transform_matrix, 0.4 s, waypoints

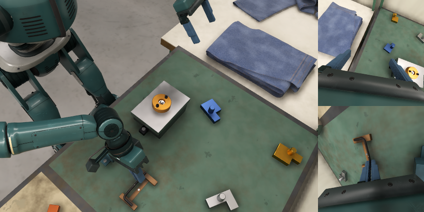R 596 -148 22, 49 -2 -87, -87 0 -49, 4. L 476 297 197, 64 10 -76, 15 -99 0, 110. Base. Camera 739 -323 746, -29 46 -84, 78 62 7
right matrix: -0.014 -0.869 0.495 0.596 -1.000 0.004 -0.022 -0.148 0.017 -0.495 -0.869 0.022; gripper: 0.004
left matrix: 0.755 0.151 0.638 0.476 0.117 -0.989 0.095 0.297 0.645 0.003 -0.764 0.197; gripper: 0.110
base: 0.000 0.000 0.000

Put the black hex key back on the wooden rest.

right matrix: -0.019 -0.869 0.495 0.596 -1.000 0.008 -0.024 -0.148 0.017 -0.495 -0.869 0.021; gripper: 0.019
left matrix: 0.755 0.151 0.638 0.476 0.116 -0.989 0.096 0.297 0.646 0.002 -0.764 0.197
